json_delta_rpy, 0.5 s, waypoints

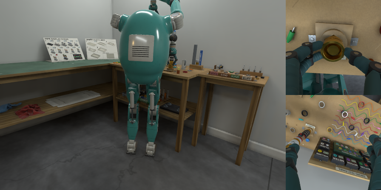R 478 -4 1260, 0 -1 -100, 12 99 -1, 126, tips 0 -75 146, 12 74 147, -12 74 147. L 235 -225 850, 1 1 -100, -51 -86 -1, 37, tips 0 28 145, 12 -26 147, -12 -27 146. Base. Camera -1412 -192 1074, 94 13 -32, 15 -99 3

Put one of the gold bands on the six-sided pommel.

{"right": {"position": {"x": -0.2, "y": -0.6, "z": 0.4}, "rotation": {"roll": 0.0, "pitch": -0.1, "yaw": 0.1}}, "left": {"position": {"x": 0.2, "y": -0.9, "z": -4.4}, "rotation": {"roll": -0.1, "pitch": -0.1, "yaw": 0.0}, "grip": 0.37, "thumb": {"thumb_x": 0.0, "thumb_y": 5.0, "thumb_z": 0.4}, "index": {"index_x": 0.0, "index_y": -5.4, "index_z": 0.2}, "middle": {"middle_x": 0.0, "middle_y": -5.4, "middle_z": 0.4}}, "base": {"forward": 0.0, "left": -0.1, "turn_left": 0.0}}
